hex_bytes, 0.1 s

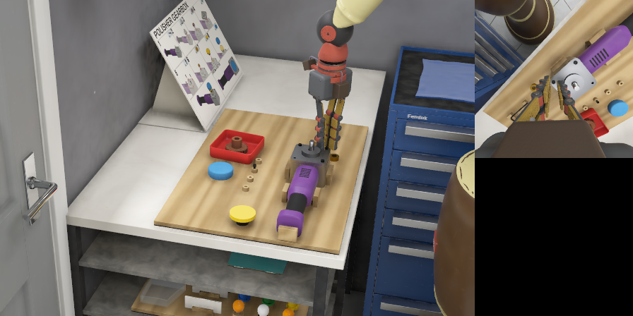R 228 848 1659, 0 100 0, -82 0 -57, 15. Base. Camera 943, 1 48 88, 100 -2 0

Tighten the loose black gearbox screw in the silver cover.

8057FF8008048017EFFFF800800800
